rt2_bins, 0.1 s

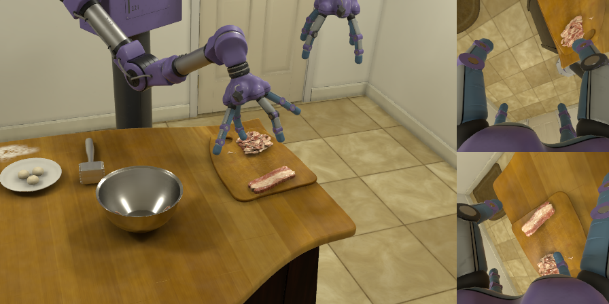R 810 -208 157, 46 3 -89, -87 22 -44, 162, tips 0 -91 179, 146 0 157, 0 90 179, -146 0 157. L 787 140 322, 0 -3 -100, -13 -99 3, 195, tips 0 110 179, 110 0 179, 0 -110 179, -110 0 179. Camera 1646 -1333 982, -55 65 -53, 74 67 5

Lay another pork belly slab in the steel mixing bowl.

0 128 131 120 129 130 129 44 128 128 128 128 128 128 128 128 128 128 128 128 128 128 128 128 128 128 0 128 128 128 128 128 128 128 128 128 128 128 128
